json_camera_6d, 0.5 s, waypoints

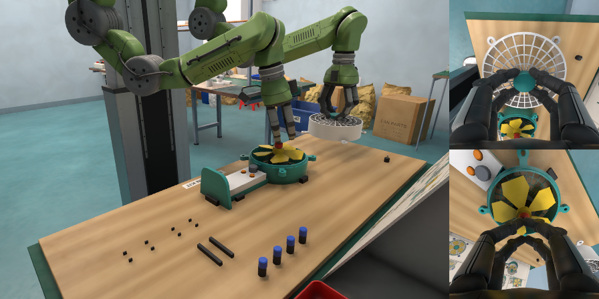R 153 -37 728, 25 90 35, 5 -37 93, 0, tips 18 -7 146, 18 5 146, -18 7 147, -18 -5 147. L 342 -108 865, 1 93 37, 67 26 -70, 14, tips 20 15 146, 18 -16 145, -18 -15 145, -18 16 146. Base. Camera 351, -2 -93 -37
{"right": {"position": [0.153, -0.037, 0.728], "rotation": [-0.966, 0.220, 0.137, 0.046, -0.374, 0.926], "gripper": 0.000, "thumb": [0.018, -0.007, 0.146], "index": [0.018, 0.005, 0.146], "middle": [-0.018, 0.007, 0.147], "ring": [-0.018, -0.005, 0.147]}, "left": {"position": [0.342, -0.108, 0.865], "rotation": [0.744, -0.252, 0.618, 0.668, 0.265, -0.696], "gripper": 0.014, "thumb": [0.020, 0.015, 0.146], "index": [0.018, -0.016, 0.145], "middle": [-0.018, -0.015, 0.145], "ring": [-0.018, 0.016, 0.146]}, "base": [0.000, 0.000, 0.000]}

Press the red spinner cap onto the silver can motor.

{"right": {"position": [0.114, -0.045, 0.727], "rotation": [-0.905, 0.376, 0.199, 0.049, -0.372, 0.927], "gripper": 0.024, "thumb": [0.018, -0.020, 0.146], "index": [0.018, 0.020, 0.146], "middle": [-0.018, 0.019, 0.146], "ring": [-0.018, -0.020, 0.146]}, "left": {"position": [0.339, -0.110, 0.865], "rotation": [0.744, -0.253, 0.618, 0.668, 0.263, -0.696], "gripper": 0.001, "thumb": [0.017, -0.006, 0.136], "index": [0.020, 0.013, 0.130], "middle": [-0.016, 0.013, 0.130], "ring": [-0.016, -0.012, 0.132]}, "base": [0.000, 0.000, 0.000]}
